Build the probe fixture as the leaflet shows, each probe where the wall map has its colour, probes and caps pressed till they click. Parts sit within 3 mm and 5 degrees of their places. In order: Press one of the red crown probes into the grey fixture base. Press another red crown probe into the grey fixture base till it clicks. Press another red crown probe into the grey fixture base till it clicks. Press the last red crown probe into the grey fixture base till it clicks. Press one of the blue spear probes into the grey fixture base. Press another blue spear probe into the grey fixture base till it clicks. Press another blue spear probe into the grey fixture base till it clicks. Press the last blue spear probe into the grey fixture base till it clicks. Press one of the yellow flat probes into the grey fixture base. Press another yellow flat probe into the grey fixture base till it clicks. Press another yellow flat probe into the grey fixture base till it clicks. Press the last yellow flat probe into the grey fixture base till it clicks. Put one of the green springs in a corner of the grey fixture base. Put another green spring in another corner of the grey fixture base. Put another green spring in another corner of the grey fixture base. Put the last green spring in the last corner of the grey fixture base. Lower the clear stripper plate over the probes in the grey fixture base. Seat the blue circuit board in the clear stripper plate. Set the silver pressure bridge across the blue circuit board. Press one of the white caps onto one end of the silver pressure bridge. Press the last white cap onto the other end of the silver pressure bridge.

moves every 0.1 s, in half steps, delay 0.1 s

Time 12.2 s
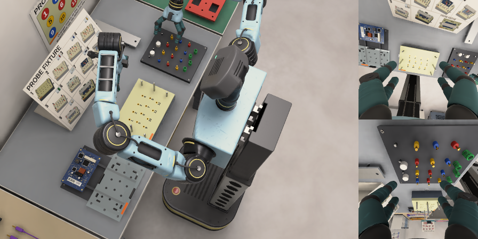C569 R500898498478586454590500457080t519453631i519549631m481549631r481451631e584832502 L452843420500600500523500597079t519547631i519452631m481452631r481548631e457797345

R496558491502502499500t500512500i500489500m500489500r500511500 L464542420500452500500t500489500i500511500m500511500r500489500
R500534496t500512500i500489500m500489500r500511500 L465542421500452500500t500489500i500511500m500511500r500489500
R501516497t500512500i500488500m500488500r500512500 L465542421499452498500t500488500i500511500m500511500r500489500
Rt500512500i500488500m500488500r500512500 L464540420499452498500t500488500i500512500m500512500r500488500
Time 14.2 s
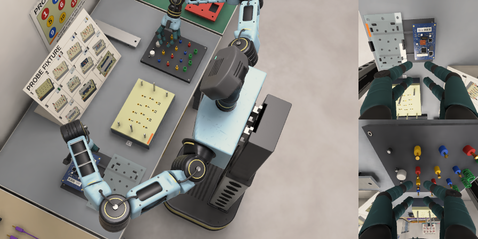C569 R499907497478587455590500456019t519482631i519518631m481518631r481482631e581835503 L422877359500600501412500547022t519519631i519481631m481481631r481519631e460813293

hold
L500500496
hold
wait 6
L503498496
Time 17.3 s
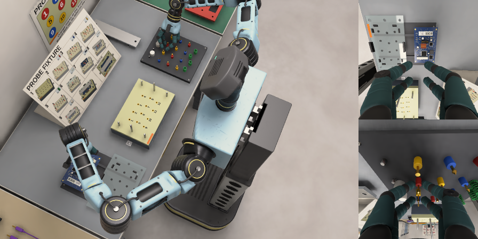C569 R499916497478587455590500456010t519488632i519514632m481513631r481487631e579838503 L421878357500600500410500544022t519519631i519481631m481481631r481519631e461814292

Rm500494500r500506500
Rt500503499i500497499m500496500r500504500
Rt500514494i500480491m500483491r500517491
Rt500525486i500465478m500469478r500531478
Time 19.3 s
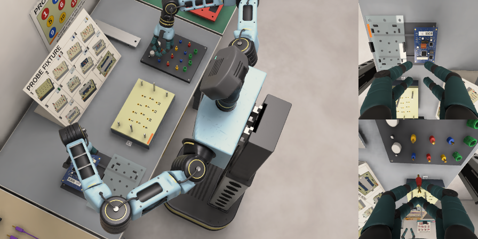C569 R491891472482587454593500463005t519491630i519512631m481505630r481495630e577834504 L421878357500600500410500544022t519519631i519481631m481481631r481519631e461814292

R464468373498488501500e421510502
R463474371498488501500
R463480371498488501500t500525485i500459469m500466472r500534472
R462486370500490500500t500528482i500456464m500463467r500537467
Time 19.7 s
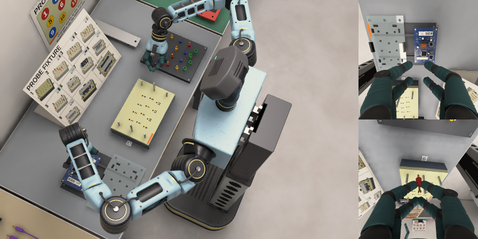C569 R484886451485587453595500469005t519491630i519512631m481505630r481495630e564835504 L421878357500600500410500544022t519519631i519481631m481481631r481519631e461814292

R462494370498490501500
R464504369498490501500
R464518373498490501500
R465536379499490503500
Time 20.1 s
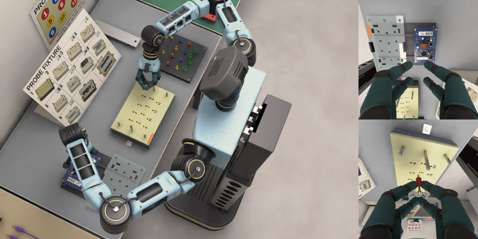C569 R478884429488587452597499475005t519491630i519512631m481505630r481495630e546838501 L421878357500600500410500544022t519519631i519481631m481481631r481519631e461814292

R471552397499492503500e418526453
R479566424499494503500
R488566452
R496558478
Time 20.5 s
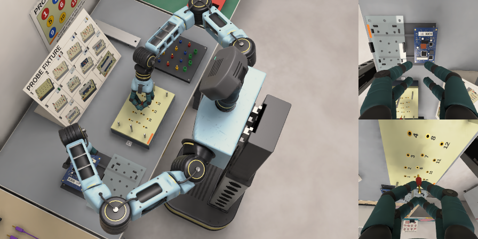C569 R472892411491587451598499480005t519491630i519512631m481505630r481495630e531843493 L421878357500600500410500544022t519519631i519481631m481481631r481519631e461814292

R500542491
R502524499500500500500
Rt500523487i500461472m500468475r500532475
Rt500518491i500468480m500475483r500525483
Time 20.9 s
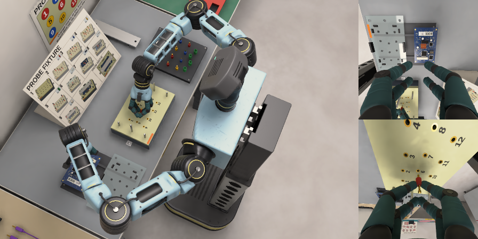C569 R471900408491587451598500481005t519491630i519512631m481505630r481495630e529846490 L421878357500600500410500544022t519519631i519481631m481481631r481519631e461814291

Rt500512495i500475487m500482490r500518490
Rm500482489r500518489
Rt500513494
hold
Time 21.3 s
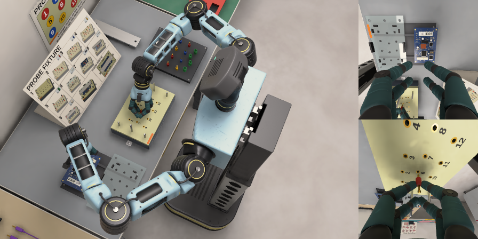C569 R471900408491587451598499481006t519490631i519512631m481505630r481495630e529846490 L421878357500600500410500544022t519519631i519481631m481481631r481519631e461814291

hold
hold
R503500501
R504500503
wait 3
R503504501
R502506504
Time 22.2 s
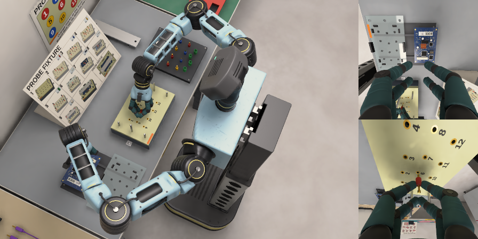C569 R471900408491587451598499481006t519490631i519512631m481505630r481495630e529846490 L421878357500600500410500544022t519519631i519481631m481481631r481519631e461814291

R502508504
R501508502
R501508497
R502506495
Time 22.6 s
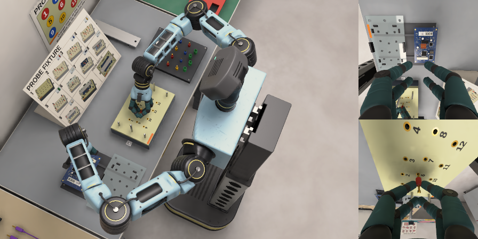C569 R471902409491587451598499481006t519490631i519512631m481505630r481495630e530847490 L421878357500600500410500544022t519519631i519481631m481481631r481519631e461814291

R501506497
R503506501
hold
hold
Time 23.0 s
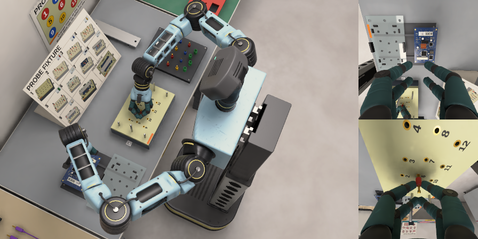C569 R471903408491587451598499481006t519490631i519512631m481505630r481495630e529848490 L421878357500600500410500544022t519519631i519481631m481481631r481519631e461814291

hold
R503508501t500517492i500471483m500477486r500523486
R502514499t500520490i500467479m500473482r500527482
R502520499t500522488i500463475m500470478r500530478
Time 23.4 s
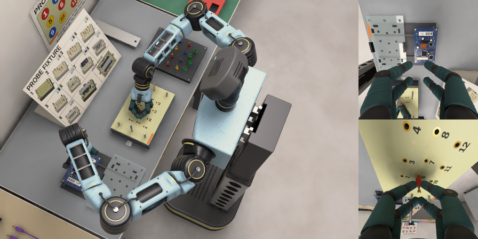C569 R471903408491587451598500481006t518490631i519512631m481505630r481495630e529848490 L421878357500600500410500544022t519519631i519481631m481481631r481519631e461814292

R503522501t500525486i500460471m500467474r500533474
Rt500527483i500458466m500464469r500536469
Rt500529482i500457464m500463467r500537467
R503510501
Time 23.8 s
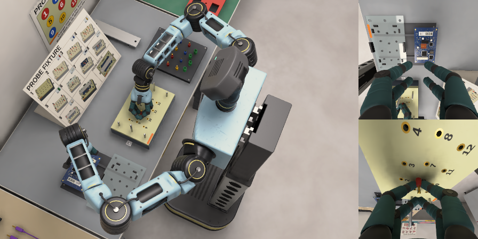C569 R471906408491587451598500481005t518491631i519512631m481505630r481495630e529849490 L421878357500600500410500544022t519519631i519481631m481481631r481519631e461814292

Rm500463468
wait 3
R503506501t501515493i500475486m500478487r500522487
R503504501t501500500i500500501m500500499r500499500
R503502501t500498500i500502500m500502500r500498500
R503500501t500496500i500504500m500504500r500496500
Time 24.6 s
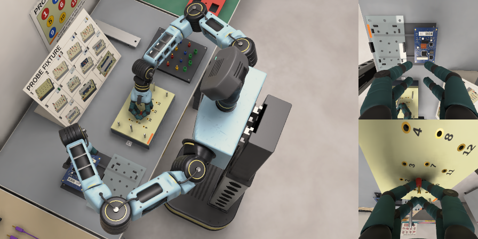C569 R471906408491587451598500481007t518490631i519513631m481506630r481494630e529849489 L421878357500600500410500544022t519519631i519481631m481481631r481519631e461814292

Rt500493500i500506499m500508500r500492500
R504494500t500492500i500506499m500509500r500491500
R504480500t500496500i500503500m500508501r500492501
R505462502i500499500
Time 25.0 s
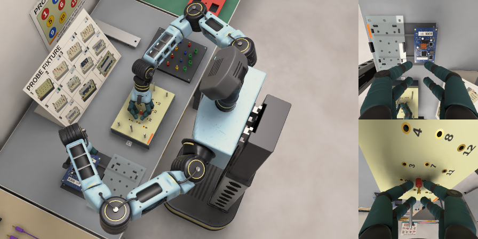C569 R471906408491587451598499481020t518482631i519519631m481514630r481486630e529849490 L421878357500600500410500544022t519519631i519481631m481481631r481519631e461814292

R510438513i500498500
R518420529501502502500
R533416555500504500500m500501500r500499500
R548422577500506500500
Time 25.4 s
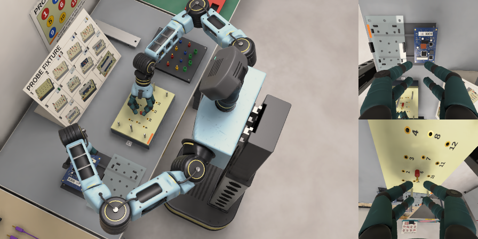C569 R472895411490587451598500480019t518482631i519518631m481517631r481483631e531845492 L421878357500600500410500544022t519519631i519481631m481481631r481519631e461814291

R561440595500508500500
R567460608500508500500
R571478612499508498500
R573490616499510498500
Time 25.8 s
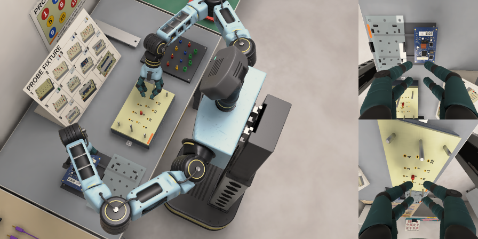C569 R482886427487587452597501475019t518482631i519517631m481517631r481483631e546839500 L421878357500600500410500544022t519519631i519481631m481481631r481519631e461814291

R573502616499510498500
R573510616499510498500
R573516616501508497500
R571522617501508497500
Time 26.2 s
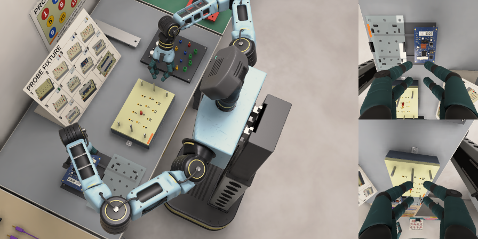C569 R493886446484586452595500470019t518482631i519517631m481517631r481483631e569835504 L421878357500600500410500544022t519519631i519481631m481481631r481519631e461814292

R570526615502508499500
R570532615502510499500
R569538613502510499500
R568542611502510499500
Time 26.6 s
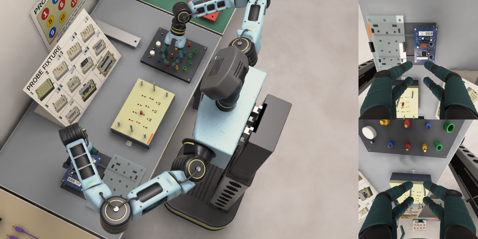C569 R505890466482586453594500465019t518482631i519517631m481517631r481483631e588830501 L421878357500600500410500544022t519519631i519481631m481481631r481519631e461814292

R569548609502508499500
R569552607502508499500
R564560602502508499500e525496488
R558566594502508499500
